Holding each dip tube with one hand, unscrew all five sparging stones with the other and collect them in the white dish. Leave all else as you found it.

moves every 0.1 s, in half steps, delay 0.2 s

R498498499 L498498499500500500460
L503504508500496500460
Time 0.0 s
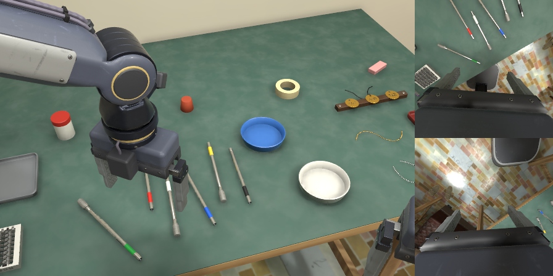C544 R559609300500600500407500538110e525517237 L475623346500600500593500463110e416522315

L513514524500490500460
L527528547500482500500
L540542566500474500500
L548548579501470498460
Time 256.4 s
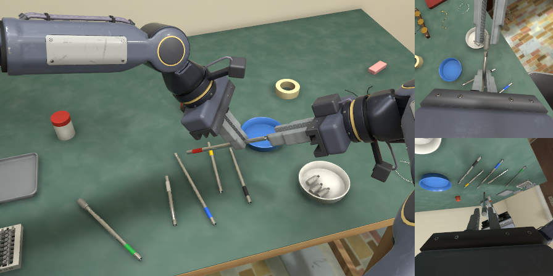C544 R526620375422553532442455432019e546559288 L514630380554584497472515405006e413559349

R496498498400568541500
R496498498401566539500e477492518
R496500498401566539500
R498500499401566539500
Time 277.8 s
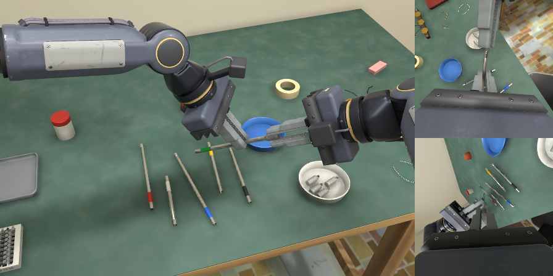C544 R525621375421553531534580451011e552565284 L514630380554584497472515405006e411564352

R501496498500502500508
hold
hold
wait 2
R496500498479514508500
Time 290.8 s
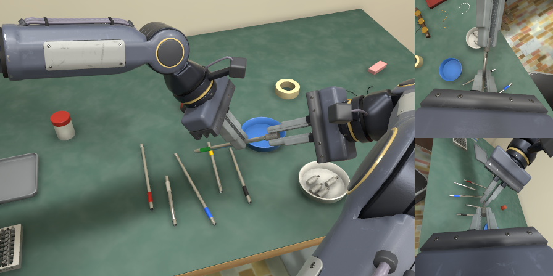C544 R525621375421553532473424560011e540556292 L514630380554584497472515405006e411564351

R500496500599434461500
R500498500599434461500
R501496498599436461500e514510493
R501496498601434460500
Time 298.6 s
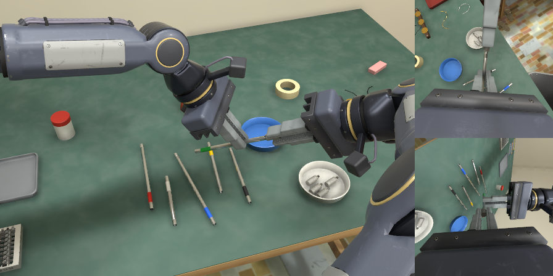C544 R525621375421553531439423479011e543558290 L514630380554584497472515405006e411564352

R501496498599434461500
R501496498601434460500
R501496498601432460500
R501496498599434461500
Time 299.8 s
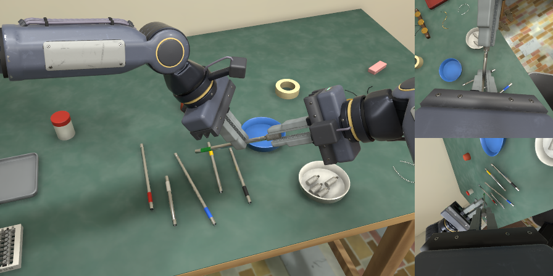C544 R526621375421553531534580450011e553566284 L514630380554584497472515405006e411564351

R501496498500502500510
R501496498500502500508
hold
hold
hold
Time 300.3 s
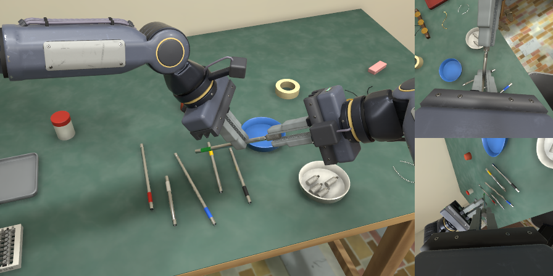C544 R526621375422553532534580451014e553566283 L514630380554584497472515405006e411564351

hold
R496498498492504503500
R496498498460526515500
R496500498425550530500
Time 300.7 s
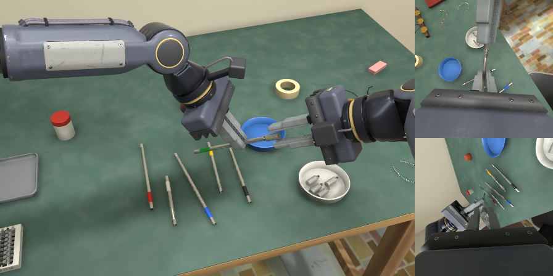C544 R526620375421553532533579449019e553565283 L514630380554584497472515405006e411564351

R496500498406564539500e479484517
R498500499401566539500
R496498498400566541500
R498498499399568540500
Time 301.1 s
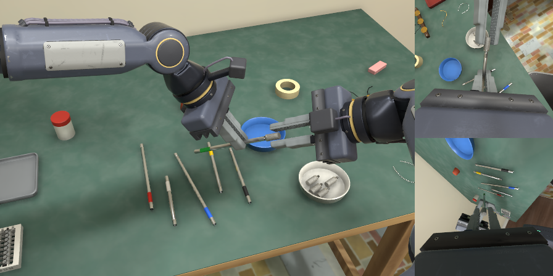C544 R526621375421553532488537408019e549562286 L514630380554584497472515405006e411564351

R496498498399568538500
R496498498401566539500
R497498497401566539500
R498498499400568541500
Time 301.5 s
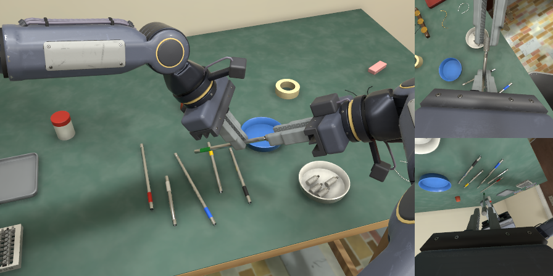C544 R526621375422553532445463425019e546559288 L514630380554584497472515405006e411564352

R498498499400568541500
R496500498400568541500
R496500498401566539500
R496498498401566539500
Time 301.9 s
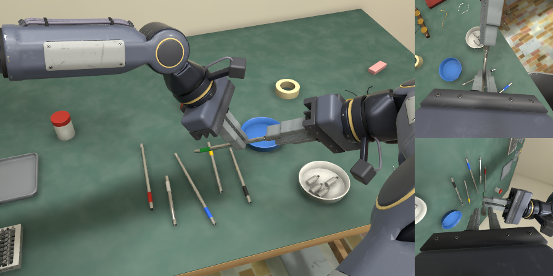C544 R526621375421553532444417500019e542557290 L514630380554584497472515405006e411564351

R499498497400566541500
R498498499400568541500
R498500499401568539500
R496500498403566540500e479498517
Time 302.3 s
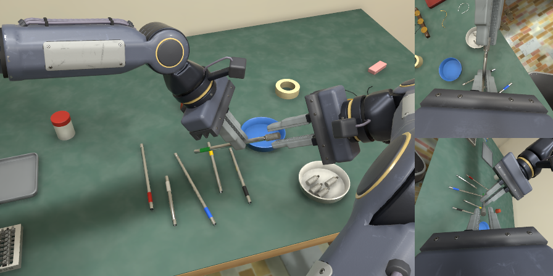C544 R526621375421553532486435574019e539556293 L514630380554584497472515405006e411564351

R497498497400568541500
R496498498399568540500
R498498499400566541500
R498500499401566539500
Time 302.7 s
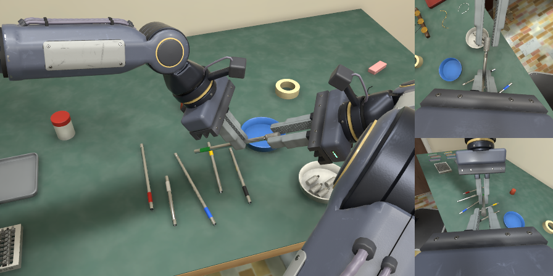C544 R525621375422553532538501592019e535555295 L514630380554584497472515405006e411564352

R499500497401566539500
R496498498400568541500
R496498498401568539500
R498498499401566539500
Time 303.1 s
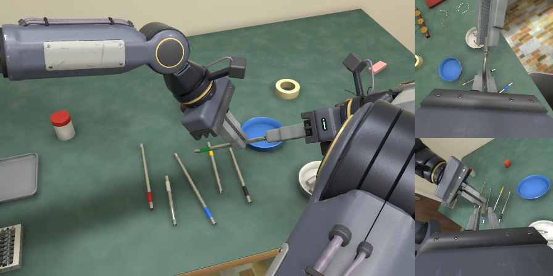C544 R525621375421553532562567541019e533555297 L514630380554584497472515405006e411564352

R499498497401566539500
R499500497407562537481
R496498498438542525500
hold
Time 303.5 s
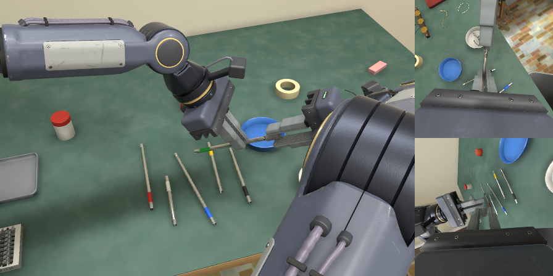C544 R525621375421553531540583461019e530555299 L514630380554584497472515405006e411564352

R498498499497504501500
hold
hold
hold
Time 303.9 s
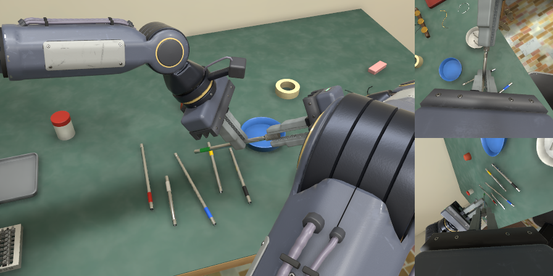C544 R525621375421553532533580449011e530555299 L514630380554584497472515405006e411564352

hold
R499498497540474485500e500506504
R499498497578446467500
R498498499597434460500
R498496499599434461500
R499498497599434461500
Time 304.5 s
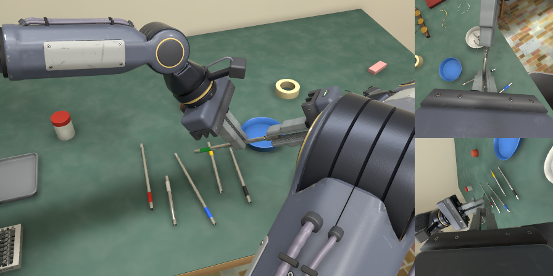C544 R525621375422553531553584489011e531555298 L514630380554584497472515405006e411564352

R499498497601434460500
R501498498601434462500
R501496498599434461500
R501496498599434461500
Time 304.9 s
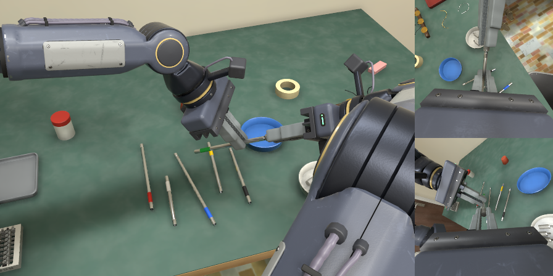C544 R525621375422553532558546567011e534555296 L514630380554584497472515405006e411564351

R499496497601432460500
R499498497599434461500e511508496
R501498498601434460500
R500498500601432460500
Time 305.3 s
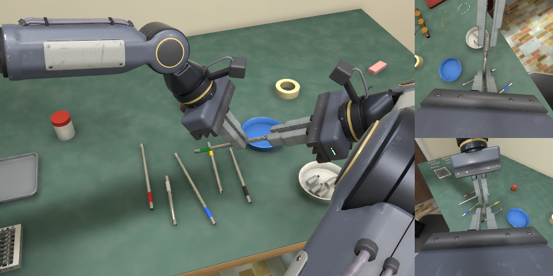C544 R525621375421553532520473594011e537555294 L514630380554584497472515405006e411564351

R500496500601432460500
R501496498600434459500
R501496498600434459500
R501496498601432460500
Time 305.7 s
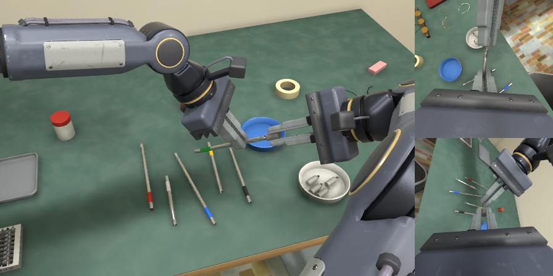C544 R525621375421553531467421551011e540557292 L514630380554584497472515405006e411564351

R500498500601434462500
R501498498601434462500
R501496498601434462500
R501496498601434460500
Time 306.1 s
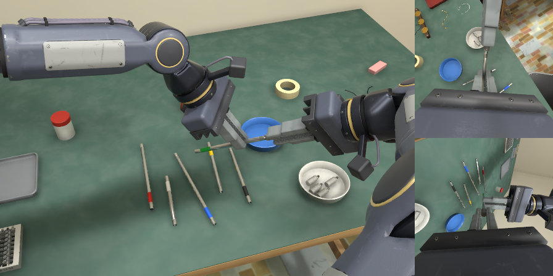C544 R526621375421553531439427469011e544559289 L514630380554584497472515405006e411564351

R501496498599434461500e514512493
R501496498601432460500
R501496498599434461500
R501498498599434461500
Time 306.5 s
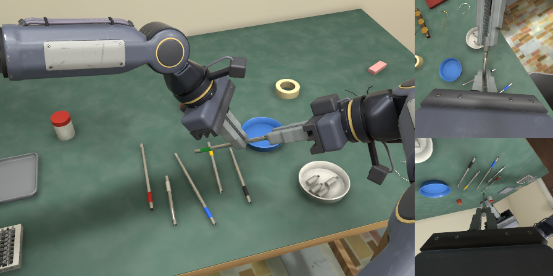C544 R526621375421553531458490410011e547561287 L514630380554584497472515405006e411563352

R501496498603432461500
R501496498603432461500
R501496498593440463500
R501496498561462477500
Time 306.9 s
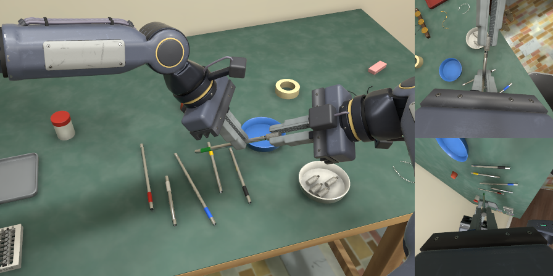C544 R526621375421553531509560420011e551564285 L514630380554584497472515405006e411564352

R501496498524486491500
hold
hold
R501496498500502500510
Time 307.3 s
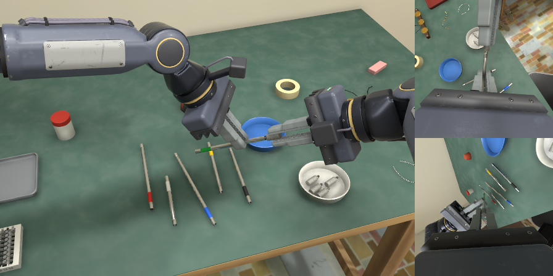C544 R526621375421553531534580451011e552565284 L514630380554584497472515405006e411564352

R501496498500502500508
hold
hold
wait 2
R496498498494504504500
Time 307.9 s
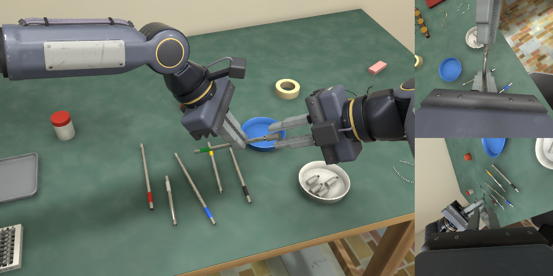C544 R526620375422553532534580451019e553565283 L514630380554584497472515405006e411564352

R496498498462526516500
R496500498425550530500
R496498498404564538500
R496500498399568540500
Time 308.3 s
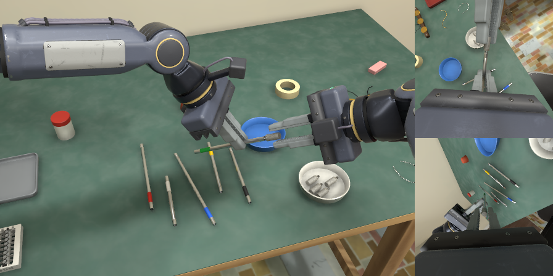C544 R526620375421553532516567427019e551564284 L514630380554584497472515405006e411564352

R496498498399568540500
R498498499401566539500
R498498499401566539500
R498500499400568541500e477490518
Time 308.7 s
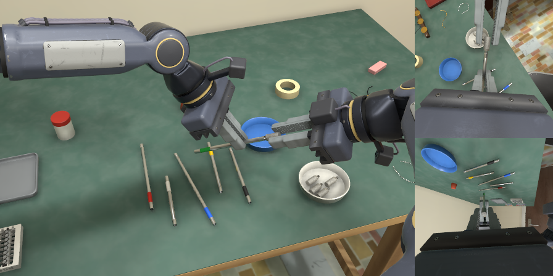C544 R526620375421553532463500407019e548561287 L514630380554584497472515405006e411564352

R496498498400568541500
R496498498401566539500
R497498497399568540500
R496498498403566540500
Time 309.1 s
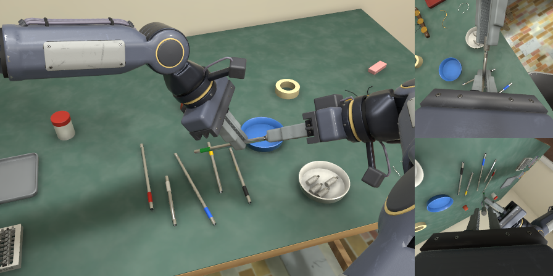C544 R526620375421553532438433459019e544558289 L514630380554584497472515405006e411564352

R498498499403566540500
R496500498401566539500
R499500497399568540500
R496498498403566540500
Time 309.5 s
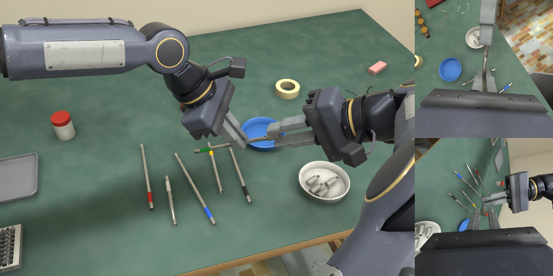C544 R526621375422553532461418541019e540557292 L514630380554584497472515405006e411564352

R498498499400568541500
R496498498400566541500
R498498499401566539500
R498500499400568541500
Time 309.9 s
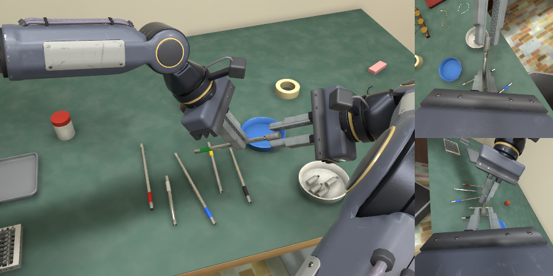C544 R526621375421553532513463592019e538556294 L514630380554584497472515405006e411564352

R496500498401568539500
R497500497400568541500e480500515
R496496498401566539500
R498498499401566539500
